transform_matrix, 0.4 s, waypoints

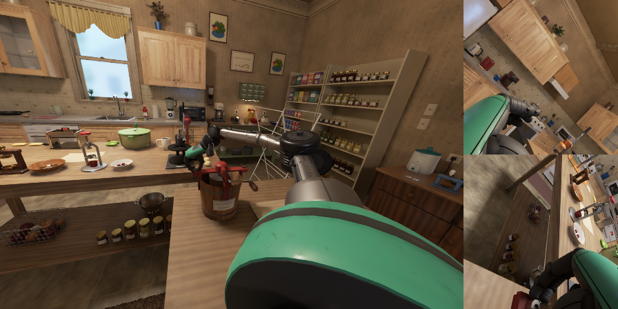R 540 -577 1056, 16 -26 -95, 87 49 1, 18, tips 14 29 125, 23 60 125, 7 63 126, -10 40 66, -22 39 59. L 529 255 1245, 83 -54 9, -51 -82 -25, 96, tips 15 12 123, 21 -106 124, 4 -106 125, -13 -107 122, -28 -104 102. Base. Head -60 18. Camera 79 -81 1386, 45 -82 -35, -86 -50 7
right matrix: -0.464 0.872 0.158 0.540 0.831 0.490 -0.264 -0.577 -0.308 0.008 -0.951 1.056; gripper: 0.018; thumb: 0.014 0.029 0.125; index: 0.023 0.060 0.125; middle: 0.007 0.063 0.126; ring: -0.010 0.040 0.066; little: -0.022 0.039 0.059
left matrix: -0.212 -0.509 0.834 0.529 -0.163 -0.823 -0.544 0.255 0.964 -0.251 0.091 1.245; gripper: 0.096; thumb: 0.015 0.012 0.123; index: 0.021 -0.106 0.124; middle: 0.004 -0.106 0.125; ring: -0.013 -0.107 0.122; little: -0.028 -0.104 0.102
base: 0.000 0.000 0.000
head: -1.048 0.320

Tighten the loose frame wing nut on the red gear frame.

right matrix: 0.325 0.946 -0.007 0.543 0.945 -0.325 -0.039 -0.578 -0.040 0.006 -0.999 1.054; gripper: 0.003; thumb: 0.016 0.033 0.123; index: 0.023 0.060 0.124; middle: 0.006 0.060 0.124; ring: -0.010 0.040 0.061; little: -0.020 0.039 0.056
left matrix: -0.210 -0.509 0.835 0.530 -0.164 -0.823 -0.543 0.255 0.964 -0.251 0.089 1.245
head: -1.046 0.320
